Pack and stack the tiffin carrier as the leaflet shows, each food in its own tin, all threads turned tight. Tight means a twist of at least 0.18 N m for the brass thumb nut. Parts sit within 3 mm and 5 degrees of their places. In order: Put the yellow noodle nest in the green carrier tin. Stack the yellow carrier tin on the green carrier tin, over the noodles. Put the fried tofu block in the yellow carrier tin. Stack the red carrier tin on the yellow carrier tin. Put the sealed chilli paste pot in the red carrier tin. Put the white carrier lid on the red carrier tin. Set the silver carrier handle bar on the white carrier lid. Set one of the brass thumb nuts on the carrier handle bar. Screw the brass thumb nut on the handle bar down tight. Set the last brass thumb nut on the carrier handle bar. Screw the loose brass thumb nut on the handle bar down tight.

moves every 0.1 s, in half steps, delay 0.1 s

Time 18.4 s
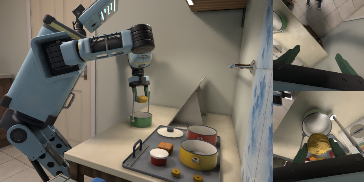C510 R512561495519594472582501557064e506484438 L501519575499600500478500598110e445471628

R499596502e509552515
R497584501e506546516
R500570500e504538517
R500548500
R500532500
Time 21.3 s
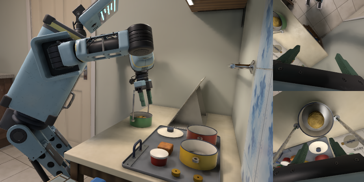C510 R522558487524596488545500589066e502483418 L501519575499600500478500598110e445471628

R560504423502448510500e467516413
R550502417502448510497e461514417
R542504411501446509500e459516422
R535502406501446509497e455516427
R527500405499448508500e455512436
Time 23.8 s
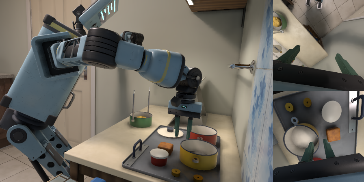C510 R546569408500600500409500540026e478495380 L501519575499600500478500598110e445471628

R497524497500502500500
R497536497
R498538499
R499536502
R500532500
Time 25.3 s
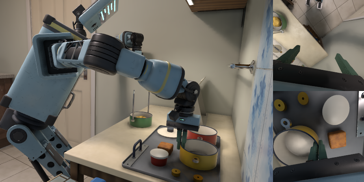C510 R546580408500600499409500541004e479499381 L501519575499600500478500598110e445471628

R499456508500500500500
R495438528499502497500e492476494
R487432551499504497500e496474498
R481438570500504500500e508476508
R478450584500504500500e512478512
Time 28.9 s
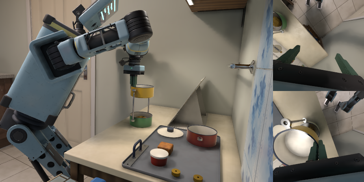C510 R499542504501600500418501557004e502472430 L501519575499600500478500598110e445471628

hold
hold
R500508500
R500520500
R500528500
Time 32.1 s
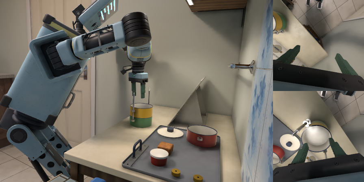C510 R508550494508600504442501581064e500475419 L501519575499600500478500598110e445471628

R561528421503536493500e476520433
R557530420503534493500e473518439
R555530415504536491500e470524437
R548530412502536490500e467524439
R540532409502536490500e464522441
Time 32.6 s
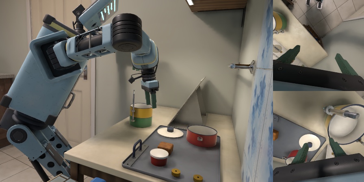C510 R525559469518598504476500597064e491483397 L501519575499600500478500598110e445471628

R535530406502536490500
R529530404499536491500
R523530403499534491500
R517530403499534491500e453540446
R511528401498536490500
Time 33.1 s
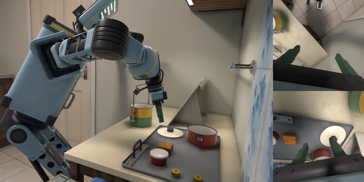C510 R533567443526597498509500600064e480491382 L501519575499600500478500598110e445471628

R509528400498534490500
R507528405498532490500
R506526409497530492500
R505518431498524495500
R504514454500516496500
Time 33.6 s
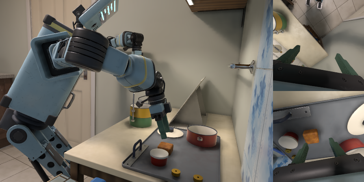C510 R534574419531594488537500593064e468498372 L501519575499600500478500598110e445471628

R503506477499508497500
hold
R500500500
hold
R498502499
R496514498500502500500
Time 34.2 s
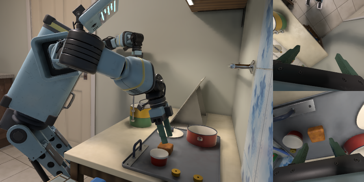C510 R535575416531594486540500592064e466499372 L501519575499600500478500598110e445471628

R494528500
R496536500499502502500
R500538500
R500534500
R500528500
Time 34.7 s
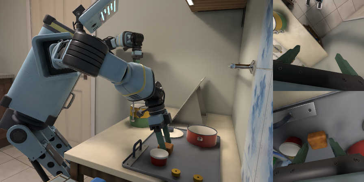C510 R534584415530594485542501591064e469500373 L501519575499600500478500598110e445471628

R500516500
hold
hold
R500498500501500498497
hold
R500500500500500500497
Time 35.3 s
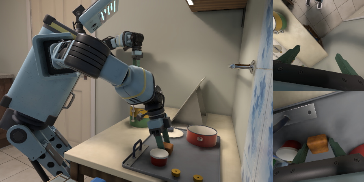C510 R534586415531594485542500591061e469501373 L501519575499600500478500598110e445471628

hold
R500500500500500500497
hold
R500500500500500500497
hold
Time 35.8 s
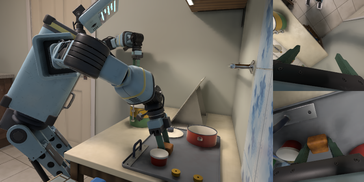C510 R534586415531594485542500591052e469501373 L501519575499600500478500598110e445471628

R500500500500500500497
hold
hold
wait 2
R500500500500500500497
R500500500500500500496
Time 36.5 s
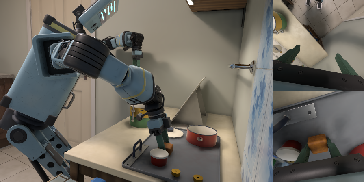C510 R534586415531594486542500591049e469501373 L501519575499600500478500598110e445471628

hold
hold
R499478502
R498452504
R496426516500504500500
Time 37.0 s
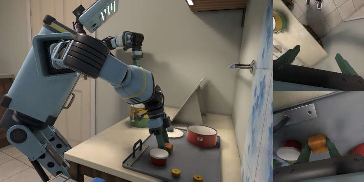C510 R534582416531594486541500591046e467500372 L501519575499600500478500598110e445471628

R491414531500506500500
R487412551500506500500
R482420568500506500500
R477430581498506499500e548466531
R476440589498506499500e554460542
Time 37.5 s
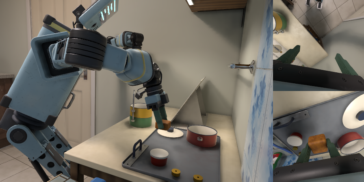C510 R530561428531594484546500589046e472494376 L501519575499600500478500598110e445471628

R476450594500506500500e559464551
R473458595501506503500e561466560
R472462599499506502500e564462570
R473466601500504500500e561462577
R473468601500504500500
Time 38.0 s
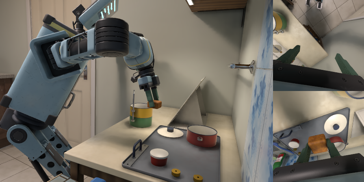C510 R523548454530594482551501586046e488484393 L501519575499600500478500598110e445471628

R473468601500506500500
R473468601500506500500
R473470601500504500500e540468597
R474470598502504501500e529466597
R474472593502504501500
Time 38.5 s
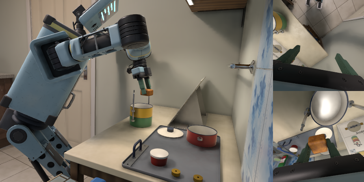C510 R515540481529594481555500584046e500476419 L501519575499600500478500598110e445471628

R479480571500504500500
R486486548
R494492524
hold
R500500500
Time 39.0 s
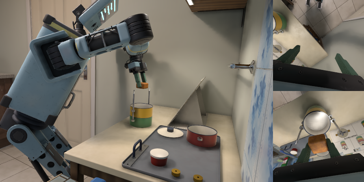C510 R511536496528594480557500582046e502473431 L501519575499600500478500598110e445471628

hold
R500504500
R501520498
R503542499502500501500
R503564499
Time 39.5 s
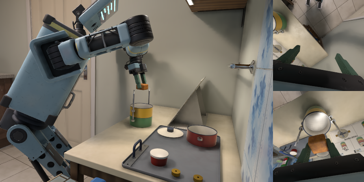C510 R512539495528594480557500582046e503474431 L501519575499600500478500598110e445471628

R501582498e511538509
R500592500e514544512
R500590500e512548514
R500578500e509544515
R498566499e507538509
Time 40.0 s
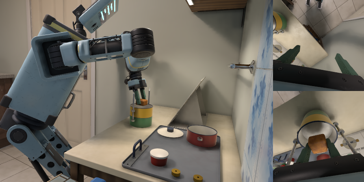C510 R512561495528594481557500582046e506485433 L501519575499600500478500598110e445471628

R500548500e504526506
R498534499
R500514500
hold
hold
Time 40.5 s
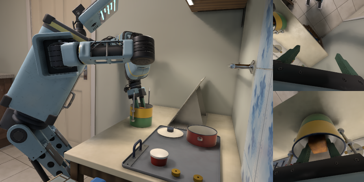C510 R512571495528594481557500582046e507492435 L501519575499600500478500598110e445471628

hold
R500504500
R500508500
hold
R500502500500502500515
hold
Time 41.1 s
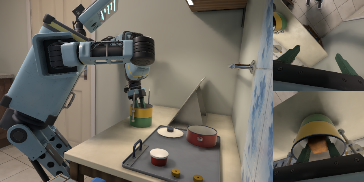C510 R512572495528594481557500582047e507493435 L501519575499600500478500598110e445471628

hold
hold
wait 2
R500476500
R498450499500498500497
R501428498502490501500
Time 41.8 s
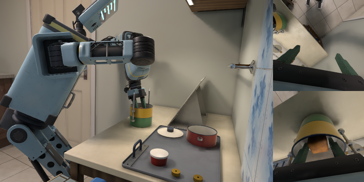C510 R512568495528594481557500582061e507490434 L501519575499600500478500598110e445471628

R505422498501478503497e489452469
R517438490501464507500e486464455
R528458479502452510497e481478436
R542478468504444512500
R552492459504440512497
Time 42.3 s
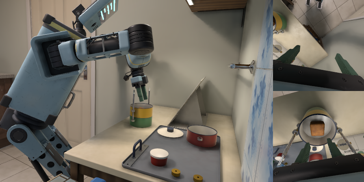C510 R516553492527596492529500596052e502483420 L501519575499600500478500598110e445471628

R559502453502440512500
R563512448499438513497
R567520444499436513500
R569526440499438513497e485522463
R573530435495438511500e491518479
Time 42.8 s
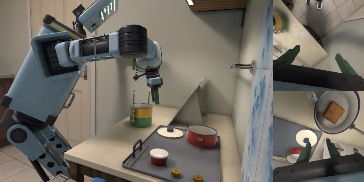C510 R533555478516599505473500596043e497489404 L501519575499600500478500598110e445471628

R574532433494438510497e498524490
R575532434494438510500e504524502
R576536432492436510497e508520512
R573536435491438507500
R569528438491442505497
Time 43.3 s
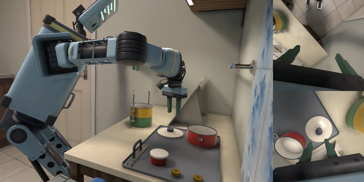C510 R551563462504600505429500570037e498494404 L501519575499600500478500598110e445471628

R554526449494454504500
R538516466495468502497
R520508484496484500500
R506502496498494499497
hold
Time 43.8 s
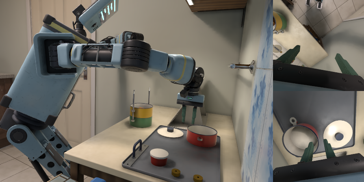C510 R564569450499600500409499541028e501499410 L501519575499600500478500598110e445471628

R500500500498500499497
hold
R500502500
R501514498500502500500
R500528496
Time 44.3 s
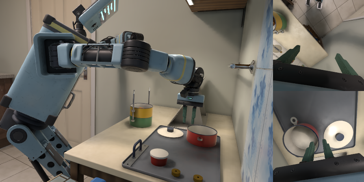C510 R564569450500600499408500540025e501499410 L501519575499600500478500598110e445471628

R499536497500502500500
R500538500
R500536500e503510508
R500528500
R500516500
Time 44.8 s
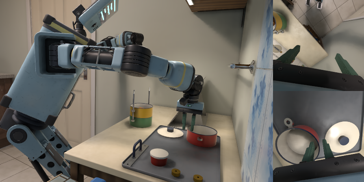C510 R564579450500600499409500541025e501503411 L501519575499600500478500598110e445471628

hold
hold
R500498500500500500475
hold
hold
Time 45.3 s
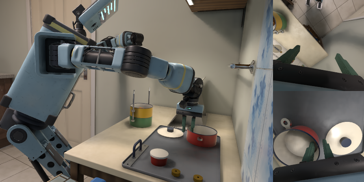C510 R564580450500600499409500541016e501503411 L501519575499600500478500598110e445471628

hold
hold
hold
R499480502
R497456503
R488432512501502498500
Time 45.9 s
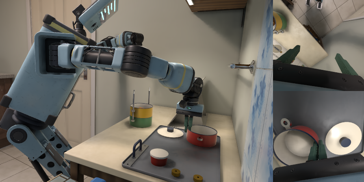C510 R564577450499600499409500541004e501501410 L501519575499600500478500598110e445471628

R475418522499504497500
R459418535498506499500e488454482
R447428545500506500500e492458488
R436440554500504500500e491464490
R430450558500504500500e492472492
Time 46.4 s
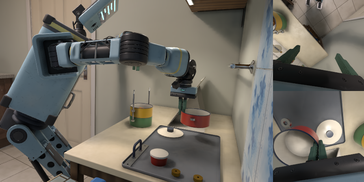C510 R554558458500600499411501546004e498491406 L501519575499600500478500598110e445471628

R426456562500504500500e497476501
R424462562500504500500e501478507
R426460562500504500500e500474511
R425460564500506500500e503470519
R426462562e505472524
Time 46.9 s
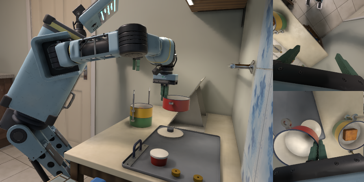C510 R534546475501600499413501549004e498484408 L501519575499600500478500598110e445471628

R425460564500504500500e507474529
R426462562500504500500e508472534
R425462564500504500500e508468542
R424466562500504500500e507470544
R426468562500506500500e507470546
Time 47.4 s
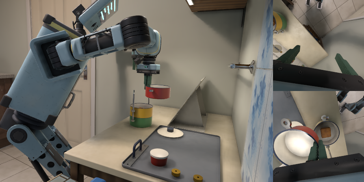C510 R513537492500600499415501553004e500476418 L501519575499600500478500598110e445471628

R432482558500506500500e507474551
R442498550500504500500e507482546
R461516531
R480524516500502500500
R493518506
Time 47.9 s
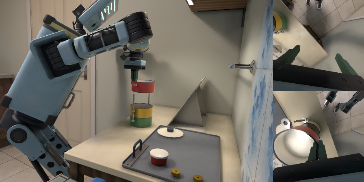C510 R499536504500600499417500556004e502473428 L501519575499600500478500598110e445471628

hold
hold
hold
R503506499
R505512498501502498500
R503516497
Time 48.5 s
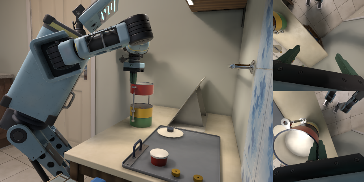C510 R498538505500600500418500557004e502474429 L501519575499600500478500598110e445471628

R503516499
R500516500498500499500
R500516500
R500510500
hold
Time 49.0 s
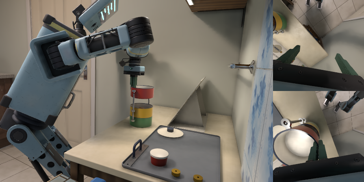C510 R499543504500600500418500558004e503477429 L501519575499600500478500598110e445471628

hold
hold
R500502500
R500506500
R500508500
R500508500
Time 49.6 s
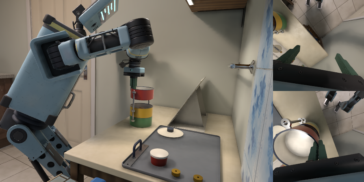C510 R499544504500600500418500557004e503477429 L501519575499600500478500598110e445471628

R500508500
R500508500
hold
hold
hold
